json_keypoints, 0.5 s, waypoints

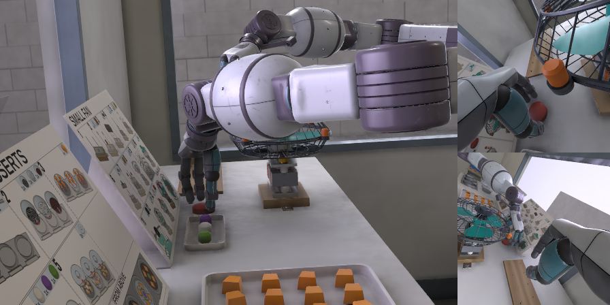R 774 -287 205, 18 29 -94, 52 79 34, 10, tips 22 37 153, 24 80 155, 8 54 93. L 839 -8 31, 0 -1 -100, -48 88 -1, 58, tips 21 -19 153, 34 -97 155, 9 -97 154. Base. Camera 707 1263 386, 5 -98 -20, -100 -4 -5
{"right": {"points": [751.9, -321.8, 318.3, 766.0, -299.1, 200.4, 781.3, -275.8, 210.4], "thumb": [21.7, 36.8, 153.3], "index": [23.5, 79.5, 154.7], "middle": [8.3, 54.1, 93.0]}, "left": {"points": [838.7, -7.3, 150.5, 820.4, 26.2, 30.3, 857.7, -42.2, 30.8], "thumb": [21.4, -18.9, 153.1], "index": [33.7, -97.3, 154.5], "middle": [8.8, -97.3, 154.3]}, "base": [0.0, 0.0, 0.000]}

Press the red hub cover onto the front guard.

{"right": {"points": [751.7, -321.8, 318.6, 765.8, -299.1, 200.7, 781.2, -275.8, 210.8], "thumb": [21.7, 37.0, 153.2], "index": [23.4, 79.3, 154.7], "middle": [8.1, 54.5, 92.2]}, "left": {"points": [838.1, -7.3, 142.5, 822.2, 22.2, 22.2, 855.8, -38.2, 22.9], "thumb": [21.4, -23.9, 153.1], "index": [33.7, -92.3, 154.5], "middle": [8.8, -92.3, 154.3]}, "base": [0.0, -0.2, -0.001]}
